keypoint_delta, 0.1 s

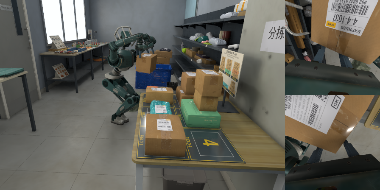R -35 279 1987, -7 100 -3, 39 0 -92, 68. L 111 280 2171, 37 93 -7, -87 37 34, 44. Base. Camera 1307, 1 34 94, 100 -3 0

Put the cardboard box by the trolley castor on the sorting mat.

R500494515511500486507500518 L491495491502499492496502500 B469471432
